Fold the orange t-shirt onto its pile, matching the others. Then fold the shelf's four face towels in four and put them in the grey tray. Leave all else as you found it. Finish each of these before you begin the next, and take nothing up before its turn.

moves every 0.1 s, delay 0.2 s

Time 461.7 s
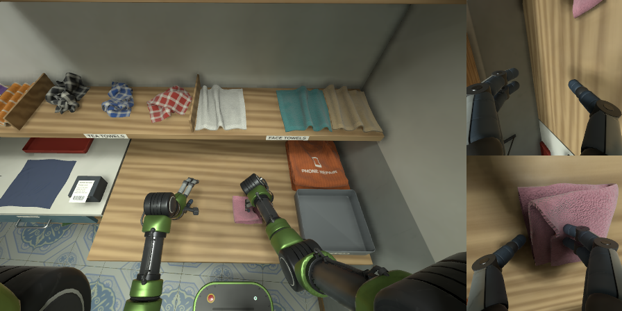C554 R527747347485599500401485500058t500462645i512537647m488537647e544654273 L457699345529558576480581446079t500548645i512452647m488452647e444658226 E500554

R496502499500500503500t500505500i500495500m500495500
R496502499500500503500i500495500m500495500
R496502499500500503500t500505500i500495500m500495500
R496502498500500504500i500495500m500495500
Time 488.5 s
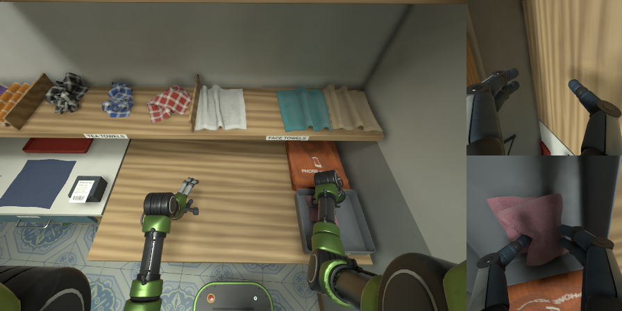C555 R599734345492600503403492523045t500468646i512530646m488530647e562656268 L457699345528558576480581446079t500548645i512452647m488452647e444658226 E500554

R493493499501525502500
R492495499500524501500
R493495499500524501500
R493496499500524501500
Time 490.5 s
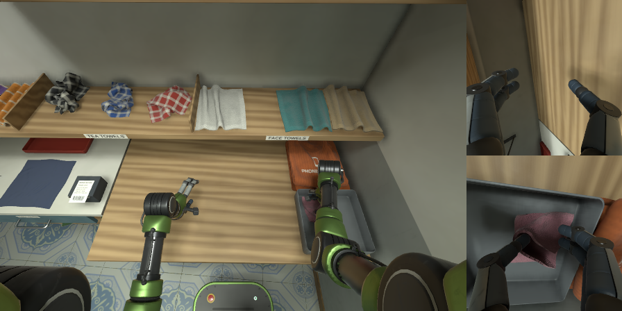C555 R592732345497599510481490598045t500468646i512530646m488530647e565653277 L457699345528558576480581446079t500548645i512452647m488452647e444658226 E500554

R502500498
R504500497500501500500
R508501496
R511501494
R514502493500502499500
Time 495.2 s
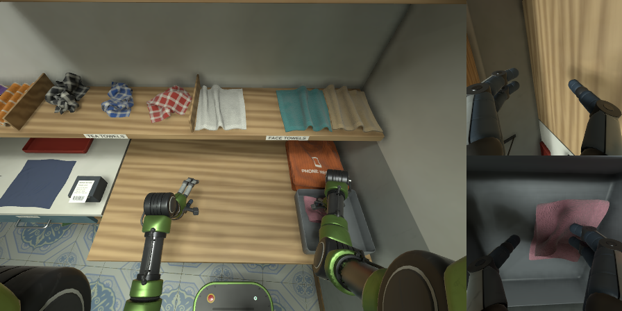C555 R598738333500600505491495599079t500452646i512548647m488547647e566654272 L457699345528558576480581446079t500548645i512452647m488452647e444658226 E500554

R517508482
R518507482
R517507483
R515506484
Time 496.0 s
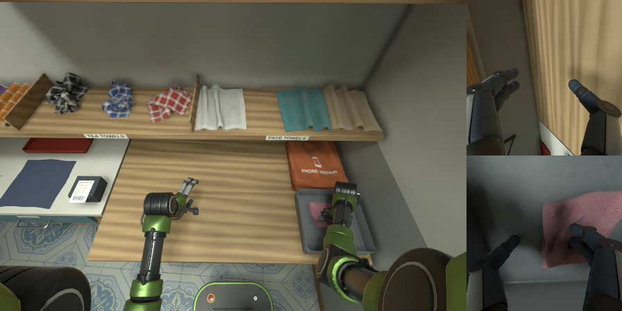C555 R607744324499600505491495599079t500452646i512548647m488548647e568655268 L457699345528558576480581446079t500548645i512452647m488452647e444658226 E500554

hold
hold
Ri500499500
hold
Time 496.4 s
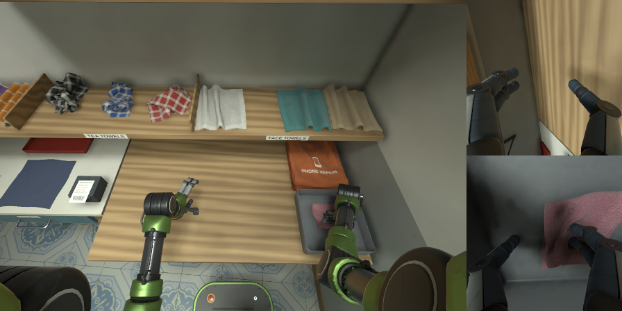C555 R609744323499600505491495599079t500452646i512548647m488548647e568655268 L457700345528558576480581446079t500548645i512452647m488452647e444658226 E500554

hold
hold
Ri500498500
hold
Rm500499499
hold
hold
hold
Rm500499501
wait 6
R500501499i500498501
hold
hold
R499500499
R498500500
R495501501
R493501503
R490501504500499500500i500499500
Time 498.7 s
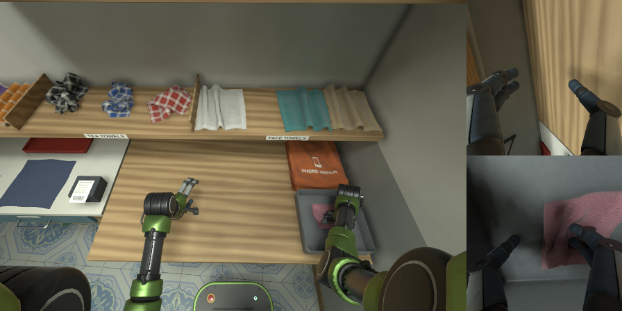C555 R609744323500600505491495599078t500452646i512547647m488547647e568655268 L457699345528558576480581446079t500548645i512452647m488452647e444658226 E500554

R488500506m500501500
R486501507
R485501508499499500500
R485501508499499500500i500501499m500502500
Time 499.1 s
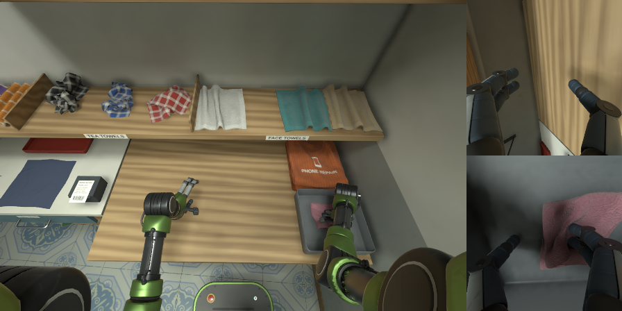C555 R606744324500600506490494599078t500452646i512546647m488546647e567655268 L457699345528558576480581446079t500548645i512452647m488452647e443658226 E500554

R484501508
R484501508
R484500508500499500500i500501500m500502500
R484500508
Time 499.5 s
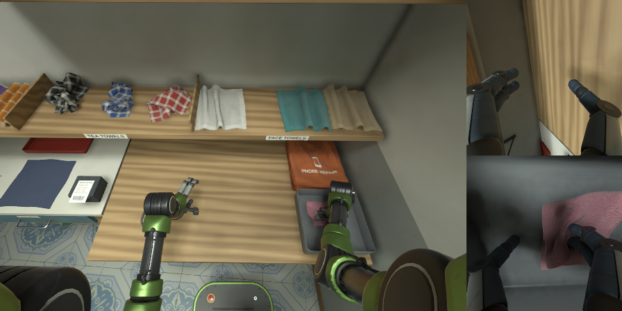C555 R602745327500600505490495599078t500452646i512547646m488547647e566655269 L457699345528558576480581446079t500548645i512452647m488452647e444658226 E500554

R485501508500498500500i500501501m500502500
R485501508
R487501507i500501501
R488501506
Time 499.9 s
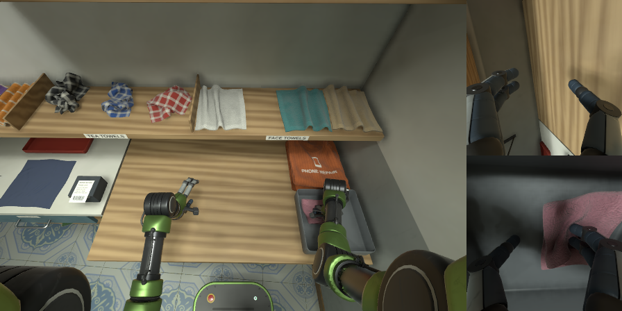C555 R597745330500600505489495599079t500452646i512548646m488548647e565655270 L457699345528558576480581446079t500548645i512452647m488452647e444658226 E500554

R491501504
R493500503
hold
hold
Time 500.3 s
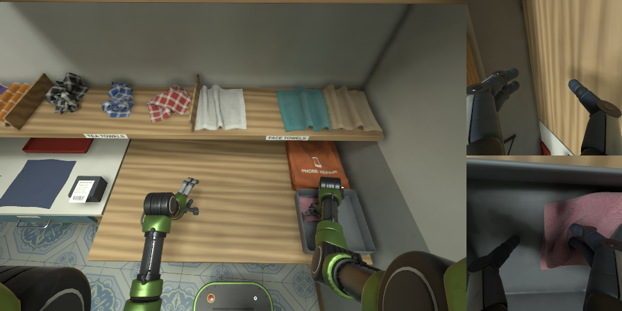C555 R594745332500600506488494599079t500452646i512548647m488548646e564655271 L457699345528558576480581446079t500548645i512452647m488452647e444658226 E500554

hold
hold
R499498500499499501500
R500494501500498501500i500499500
R501489503
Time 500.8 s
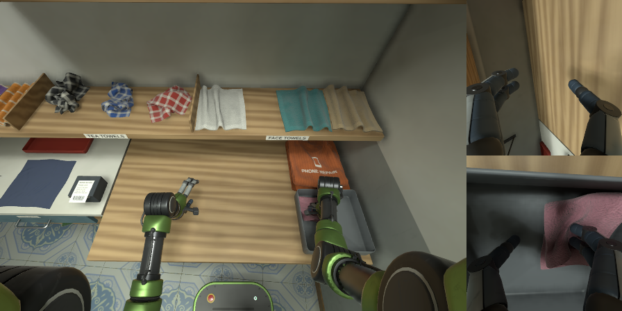C555 R594744332500600505488495599079t500452646i512548647m488548647e564655271 L457699345528558576480581446079t500548645i512452647m488452647e444658226 E500554

R502485504502497501500
R504481504503497501500m500499500
R507479505504496501500m500499500
R511479506505495501500
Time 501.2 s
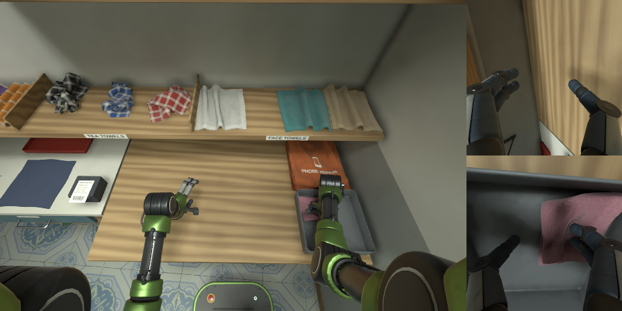C555 R594741333499600506486493599079t500452646i512548647m488549647e564655271 L457699345528558576480581446079t500548645i512452647m488452647e444658226 E500554

R514479506506494501500
R518481506506494501500
R521482505506494502500
R525484505506495502500
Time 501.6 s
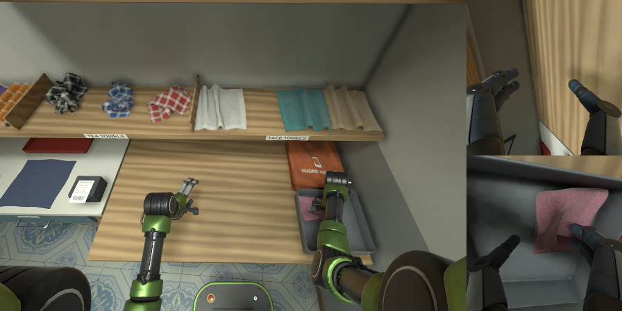C555 R598734336497599513480487597079t500452646i512548647m488548647e564656268 L457699345528558576480581446079t500548645i512452647m488452647e444658226 E500554

R528485505506495501500
R528488505506495501500
R526491504505496501500
R522494503504497501500
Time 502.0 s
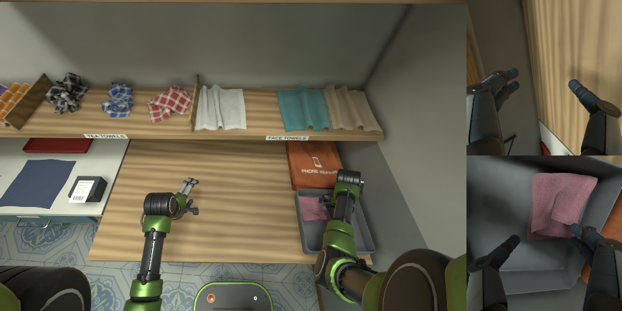C555 R606729338494598519474480595079t500452646i512548647m488548647e567655268 L457699345528558576480581446079t500548645i512452647m488452647e444658226 E500554

R517496502503497500500
R511497501
hold
R501499499501500500500
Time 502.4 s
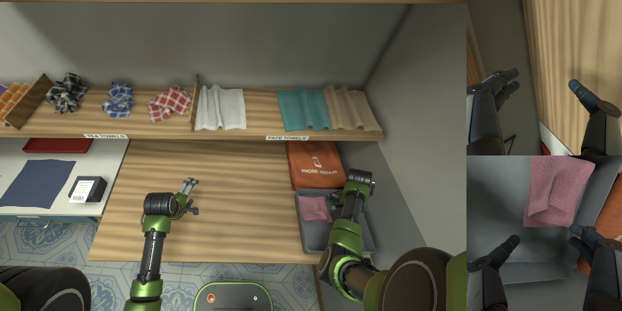C555 R612728339492597522471477593079t500452646i512548647m488548647e569655269 L457699345528558576480581446079t500548645i512452647m488452647e443658226 E500554

hold
R499499499
hold
L500499499
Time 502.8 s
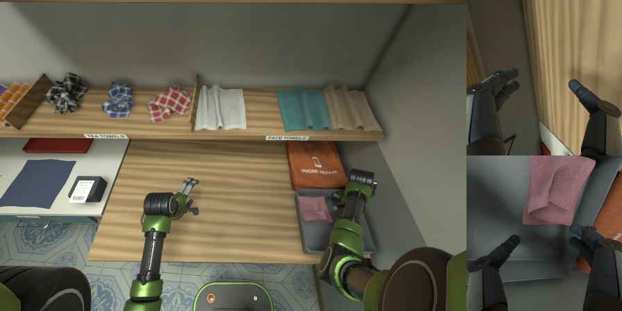C555 R613728339492597523471476593079t500452646i512548647m488548647e569655269 L457699345528558576480581446079t500548645i512452647m488452647e443658226 E500554

R500496499501500500500 L504496502
R499493499502500500500 L509492505501500499500
R499489499504500501500 L517486509
R499485499506501502500 L524481513502501499500
R499479500508501502500 L532475517503501499500
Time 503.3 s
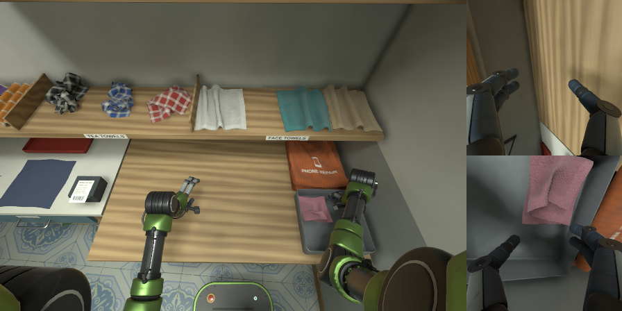C555 R613726339492597524471474592079t500452646i512548647m488548647e569655268 L460698347529557577480582446079t500548645i512452647m488452647e443658227 E500554

R499476501510501502500 L539471520503502499500
R498474501511501503500 L544469521503502498500
R498473502511501503500 L547468522504502498500
R497473502511501503500 L549470521504502498500
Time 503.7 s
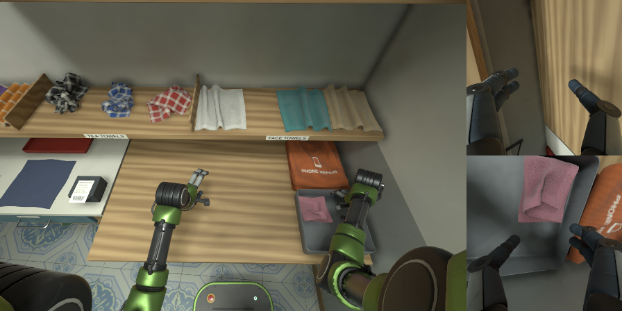C555 R613719340490594534473465590079t500452646i512548647m488548647e567656264 L471689353530555578480583449079t500548645i512452647m488452647e442659235 E500554

R497472503511501503500 L550472520504502498500
R497472504512501503500 L550473518503502498500
R496473504512501503500 L551475517503502499500
R496473504511501503500 L553476515503502499500
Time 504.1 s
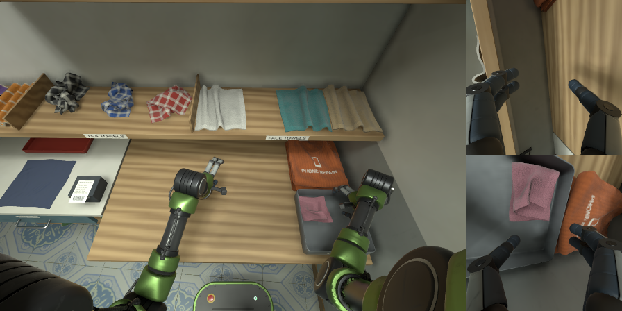C555 R612711341487588545476453585079t500452646i512548647m488548647e565657260 L487680360533551579481586453079t500548645i512452647m488452647e444659245 E500554

R496474505511501503500 L557476514
R495475506510501503500 L560476512502501499500
R495475507510501503500 L562477512502501499500
R494475507510501503500 L562478511
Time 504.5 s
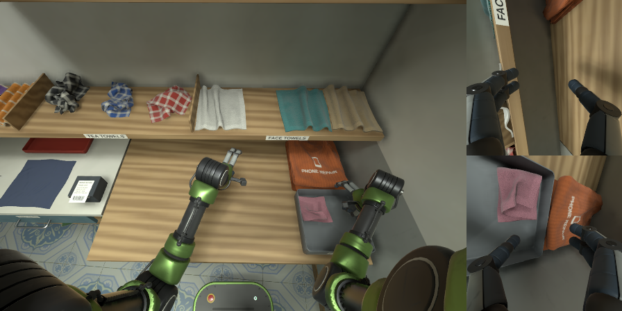C555 R611703343485582556478442579079t500452646i512548647m488548647e564658257 L505673365534549580481587455079t500548645i512452647m488452647e451658256 E500554

R493475508510501503500 L562479510502501499500
R492475509510501502500 L560481510
R491473511511501502500 L557483510502501499500
R490472512511501502500 L552487511
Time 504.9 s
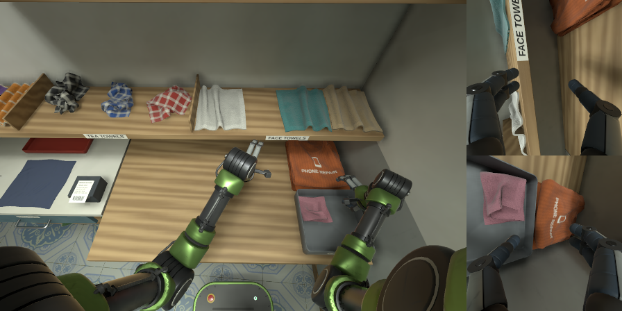C555 R609695346483575564481434572079t500452646i512548647m488548647e563658255 L525666369535547581481588457079t500548645i512452647m488452647e460655266 E500554

R489469515511501503500 L547490512501501499500
R487464518512501503500 L542494513501501499500
R485459523513501503500 L537496514
R482455528515502504500 L532498516
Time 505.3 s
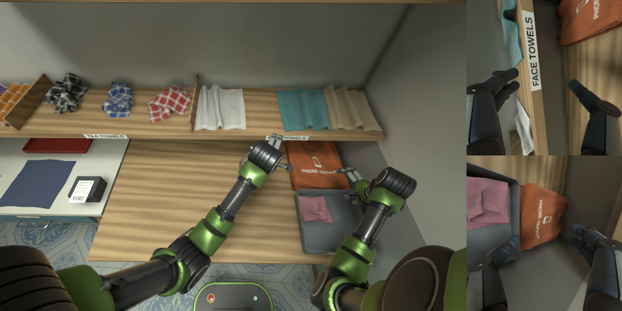C555 R605685351482566573484425564079t500452646i512548647m488548647e562658255 L541663373536546581481589458079t500548645i512452647m488452647e470650274 E500554

R480453534515502504500 L526499518
R478455538514502503500 L519499519
R479459540512501503500 L513500520
R481468540509500502500 L507501521
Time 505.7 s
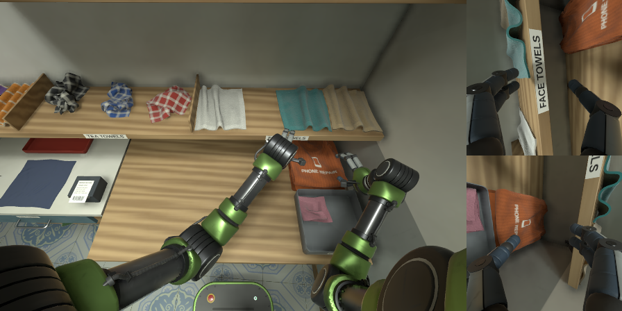C555 R600671362482554583488416552079t500452646i512548647m488548647e563658258 L550663379536545581481589459079t500548645i512452647m488452647e477645279 E500554

R484477537507500502500 L504501522
R488486531504500501500 L501502521
R491492524 L500502518
R494496515 L499501512
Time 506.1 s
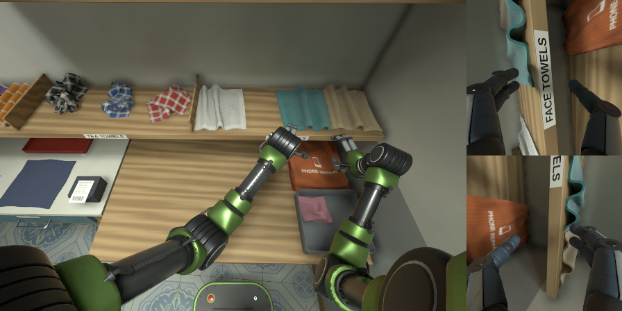C554 R595660374481546587490411545079t500452646i512548647m488548647e566654264 L553661386536545581481589459079t500548645i512452647m488452647e480639284 E500554

hold
hold
hold
hold
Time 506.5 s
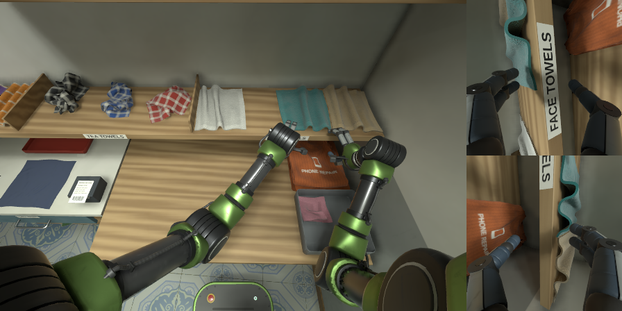C554 R594659378481545587491411544079t500452646i512548647m488548647e566653266 L553661389536545581481589459079t500548645i512452647m488452647e481637286 E500554

hold
hold
L498498499
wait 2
L498499499
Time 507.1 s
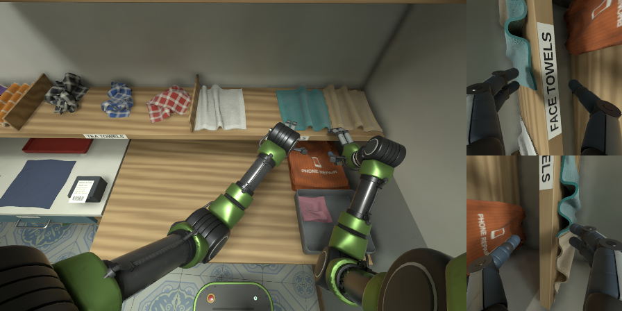C554 R594659378481545587490411544079t500452646i512548647m488548647e566653267 L553661389536545581481589459079t500548645i512452647m488452647e481637287 E500554

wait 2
L499500501
L499502504
L499504508
L499506510
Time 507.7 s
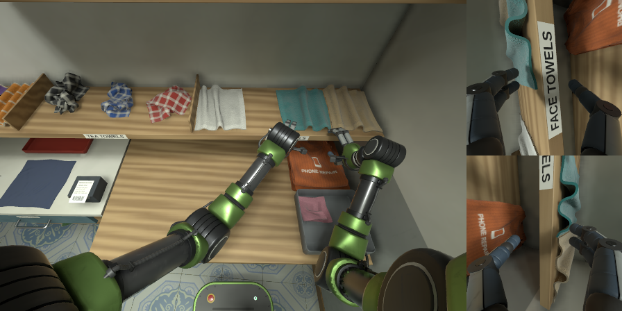C554 R594659378481545587490411544079t500452646i512548647m488548647e566653267 L553661390536545581481589459079t500548645i512452647m488452647e481637287 E500554

L499508512
L499509511
L499508509
L499506507
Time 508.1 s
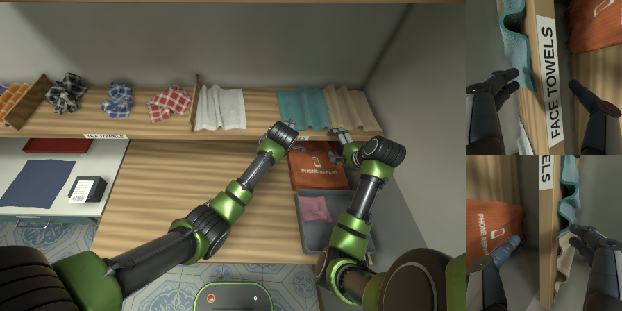C554 R594659378481545587490411544079t500452646i512548647m488548647e566653267 L553664393536545581481589459079t500548645i512452647m488452647e482635289 E500554

L499504504
hold
hold
hold
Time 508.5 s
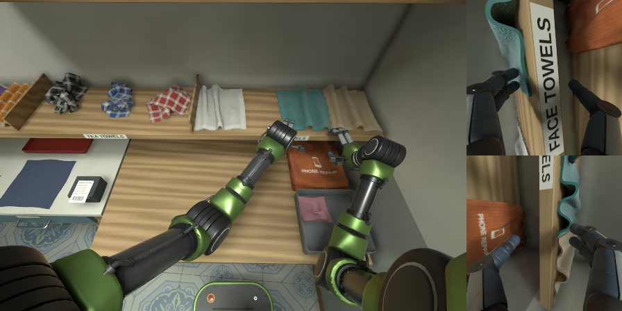C554 R594659378481545587490411544079t500452646i512548647m488548647e566653267 L553666396536545581481589459079t500548645i512452647m488452647e482634290 E500554

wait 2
L499500498
L499501498
L499502498
L498502499
L498502499
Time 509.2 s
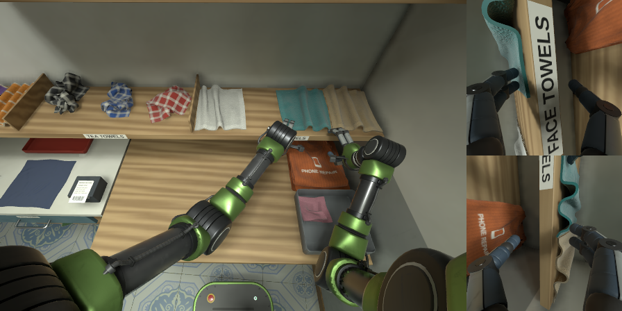C554 R594659378481545587490411544079t500452646i512548647m488548647e566653267 L553666396536545581481589459079t500548645i512452647m488452647e482634290 E500554

L497501499500501500500i500501500m500501500
L496501498
L493500498i500502500m500502500
L491500497i500503500
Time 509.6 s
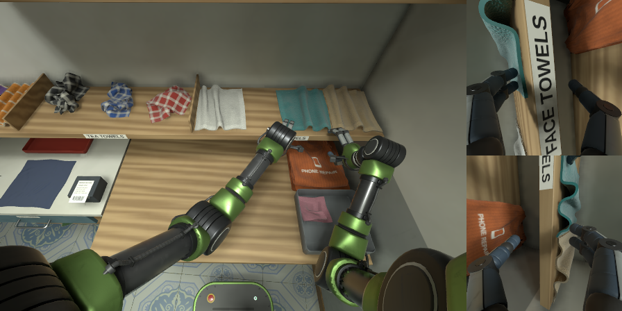C555 R594662378481545587490411544079t500452646i512548647m488548647e566656267 L552669396537545581481589459080t500548645i512451646m488451646e481637290 E500554

L488500496m500503500
L486500496
L484500495i500504500m500504500
L484500495
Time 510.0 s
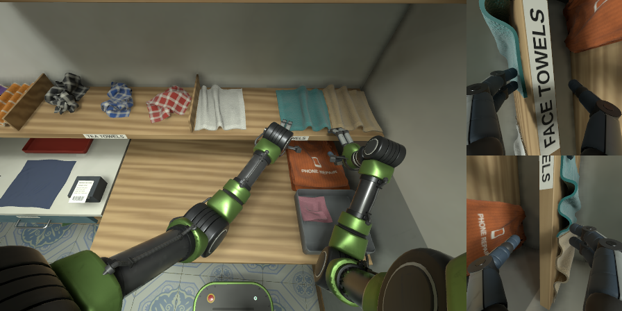C554 R594659378481545587490411544079t500452646i512548647m488548647e566653267 L550667395537545581481589459081t500548645i512450646m488451646e480636289 E500554

L484500495i500505500
L484501496m500504500
L486501496i500505501m500504501
L487501496m500505501
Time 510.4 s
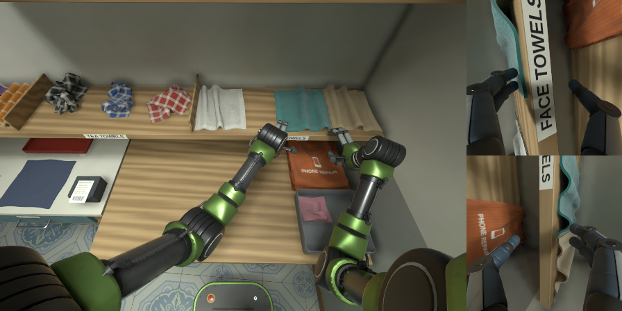C555 R593662378481545587490411544079t500452646i512548647m488548647e566656267 L545670394537545581481589459080t500548645i512451646m488451646e476642287 E500554

L489500497i500506501
L491500497
Li500506500
L496501498i500506500m500506500
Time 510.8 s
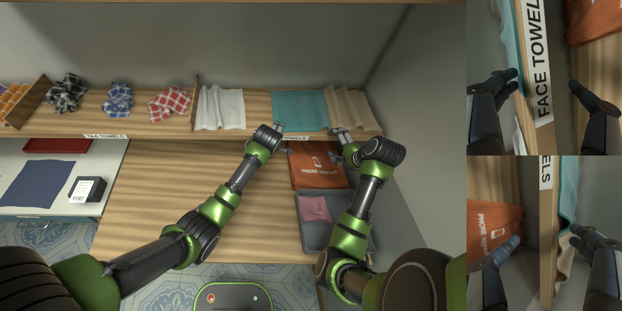C555 R593662378481545587490411544079t500452646i512548647m488548647e566656267 L542669393537545581481589459080t500548645i512451647m488451647e474643286 E500554

hold
Li500506500
Li500507500m500506499
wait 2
L496501499
L494501499
L491500499
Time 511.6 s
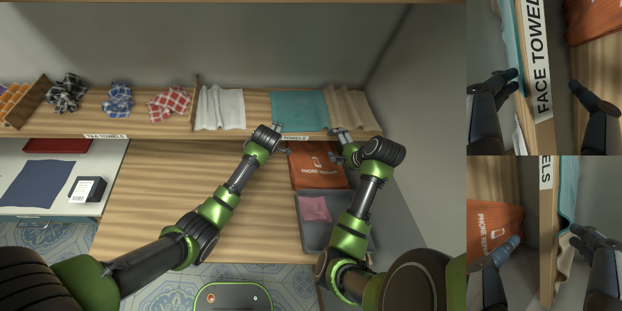C555 R593662378481545587490411544079t500452646i512548647m488548647e566656267 L542669393537545581481589459079t500548645i512452647m488452646e474643286 E500554

L488501499
L485501499i500507500m500505501
L482501499
L482501499
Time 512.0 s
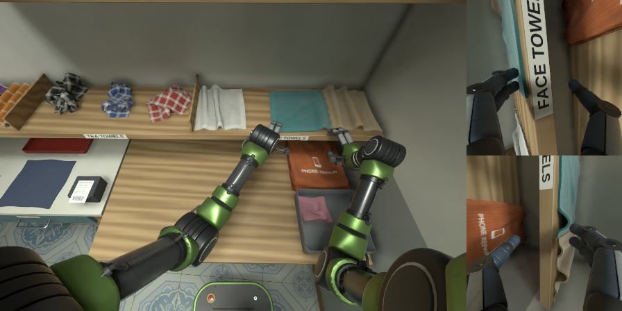C555 R593662378481545587490411544079t500452646i512548647m488548647e566656267 L540669393537545581481589459079t500548645i512452647m488453646e473644285 E500554

L483501499
L486501499
L489501499
Lm500504500
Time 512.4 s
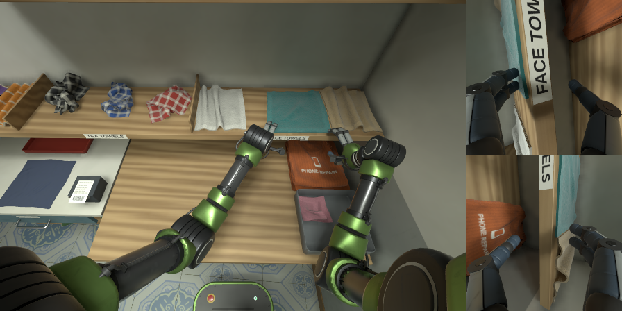C555 R593662378481545587490411544079t500452646i512548647m488548647e566656267 L535669393537545581481589459078t500548645i512453647m488453647e470646284 E500554

hold
hold
Li500505499
hold
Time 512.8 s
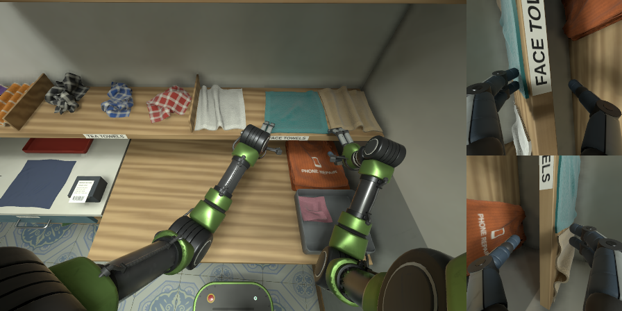C555 R594662378481545587490411544079t500452646i512548647m488548647e566656267 L533669393537545581481589459078t500548645i512453647m488453647e469646284 E500554

Lm500503500
Li500505500
R497499501
R496500504500499500500
R493501508 Li500505501
R491502512500498500500
R490503516 Li500505501
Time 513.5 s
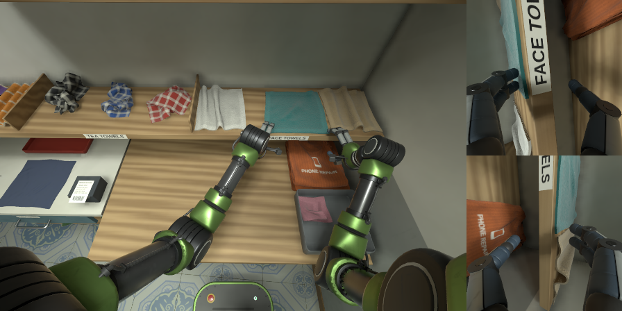C555 R593662379481545587490411544079t500452646i512548647m488548647e566655268 L533669393537545581481589459079t500548645i512453646m488453647e469646284 E500554

R490505519500498499500
R490507522
R491509522 Li500504501
R494510519
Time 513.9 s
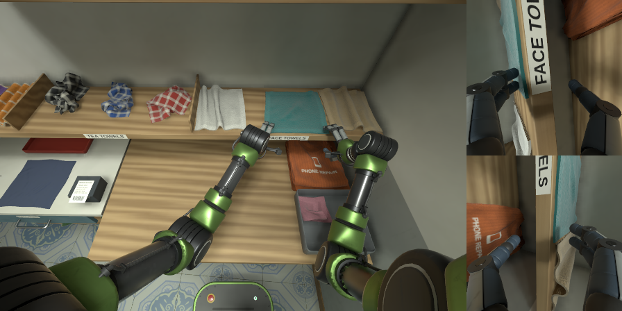C555 R590664385479546586489411544079t500452646i512548647m488548647e566654271 L533669393537545581481589459079t500548645i512453647m488453647e469646284 E500554

R496510515
R498510509 Li500505500
R499509506
hold
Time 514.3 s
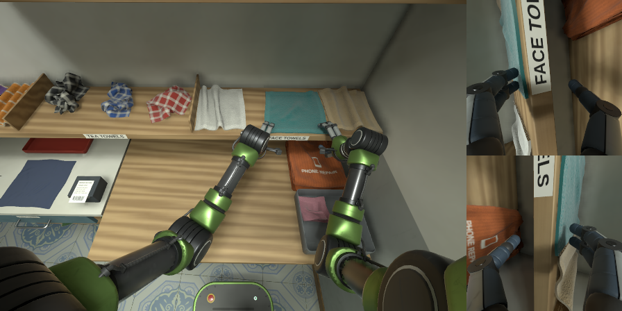C555 R589667391479546586489411544079t500452646i512548647m488548647e567653274 L533669393537545581481589459079t500548645i512452647m488453647e469646283 E500554

hold
hold
hold
Lm500503499
R499500499
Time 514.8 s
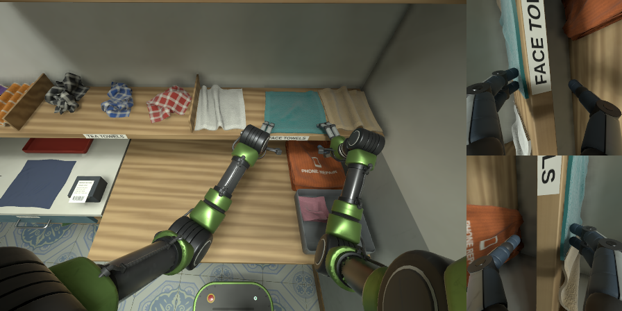C555 R589669392479546586489411544079t500452646i512548647m488548647e567653275 L533669393537545581481589459079t500548645i512452647m488453646e469646284 E500554

R499501499 Li500505499
L498500499
R499502499 Lm500503500
Lm500503501
hold
R498501497 L499500497i500504500
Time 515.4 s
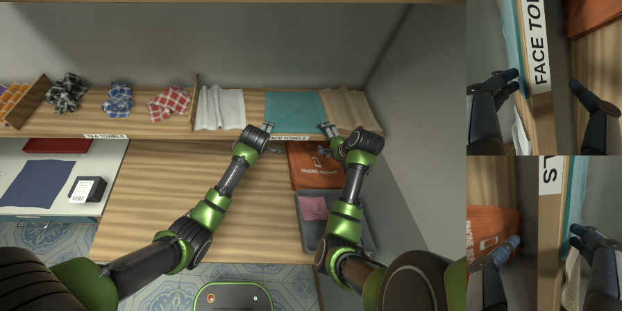C554 R589667392479546587489411544080t500452646i512548647m488548647e567651274 L533667393537545581481589459079t500548645i512453646m488453646e470644284 E500554

R498500496 L499501496
R499500494m500498500 L499501493m500502500
R499500492 L499500491i500504501
R499500489i500497500m500497500 L499500488
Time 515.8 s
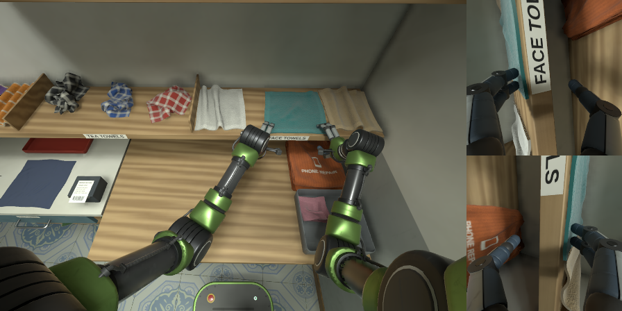C555 R589670391479546587489411544081t500452646i512549647m488549646e567653274 L533669393537545581481589459079t500548645i512453646m488452647e469646283 E500554

R499500486 L499500486
R499500485m500496500 L499500484
R499500485i500496500 L499500484
R499500486 L499500485m500503500
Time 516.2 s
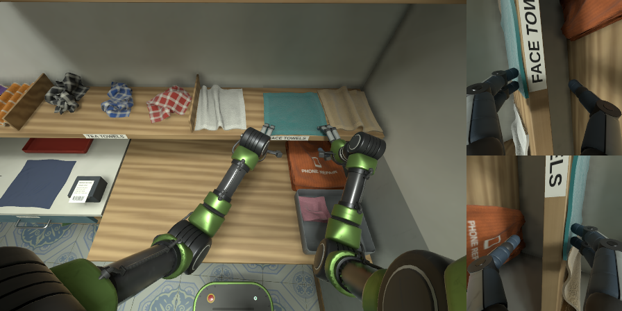C554 R589667387479545587489411544081t500452646i512549647m488549646e566652271 L533667389537545581481589459079t500548645i512452647m488452647e469645280 E500554

R498501488i500496500m500496500 L499501487
R498500490 L499501490
R499500492i500495500m500495501 L499500492
hold
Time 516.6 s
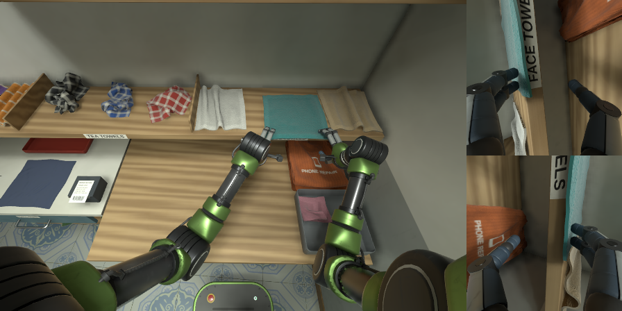C555 R589670384479545587489411544080t500452646i512549647m488549646e565655268 L533669385537545581481589459079t500548645i512452647m488452646e468649278 E500554

Ri500495500
Rm500494500
Ri500495500
hold
Ri500494500
Rt500504500i500493500m500498500 Lt500496500i500506500m500506500
R498499497500499501500t500505500i500494500m500500499 L500498497t500495500i500505500
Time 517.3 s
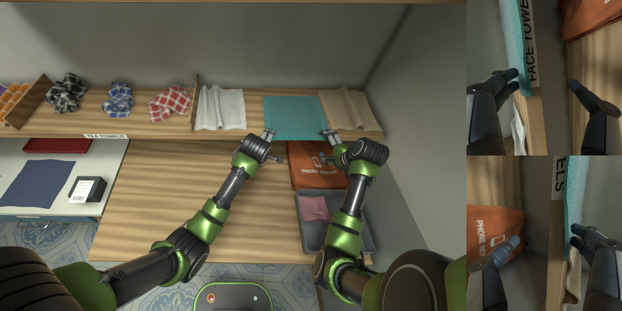C555 R589669383479545587489411544080t500452646i512548646m488548647e565656268 L533669384537545581481589459079t500548645i512452647m488452646e467650277 E500554

R498497496i500499500 L500496496500499500500t500495500
R498495495t500505500 L501495494t500495500
R498494495t500505500m500500501 L501495494t500495500i500505500m500505500
R498494495t500505500m500500501 L500495494t500495500i500505500m500505500
